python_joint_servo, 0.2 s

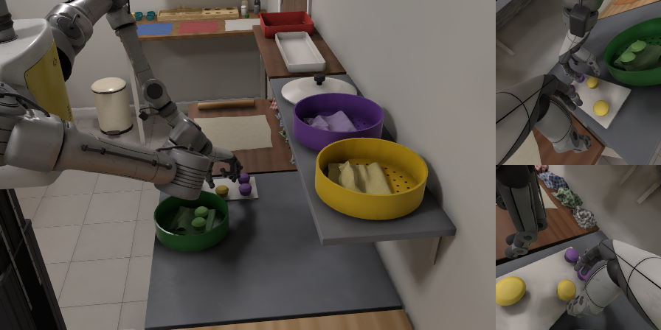R joints 64 -9 -99 75 22 -68 95, 471 302 65, 0 0 -100, 91 42 0, 57, tips 13 14 134, 25 87 135, 7 88 135, -11 43 71. L joints 44 96 -110 116 -58 -17 134, 367 411 103, 0 0 -100, -91 42 0, 58, tips 13 -14 134, 25 -88 135, 7 -88 135, -11 -43 71. Torso joints 859. Base. Camera 464 -963 919, 6 84 -54, 100 -9 -3
right.servo_j([1.109, -0.161, -1.730, 1.305, 0.388, -1.190, 1.652])
right.gripper.move(0.057)
right.move_thumb(0.013, 0.014, 0.134)
right.move_index(0.025, 0.087, 0.135)
right.move_middle(0.007, 0.088, 0.135)
right.move_ring(-0.011, 0.043, 0.071)
left.servo_j([0.773, 1.667, -1.921, 2.031, -1.019, -0.294, 2.344])
left.gripper.move(0.058)
left.move_thumb(0.013, -0.014, 0.134)
left.move_index(0.025, -0.088, 0.135)
left.move_middle(0.007, -0.088, 0.135)
left.move_ring(-0.011, -0.043, 0.071)
torso.move(0.859)
base.move(0.000, 0.000, 0.000)

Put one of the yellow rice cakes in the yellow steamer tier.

right.servo_j([1.083, -0.175, -1.749, 1.255, 0.369, -1.155, 1.653])
left.move_thumb(0.013, -0.014, 0.135)
left.move_index(0.026, -0.088, 0.135)
left.move_middle(0.008, -0.088, 0.135)
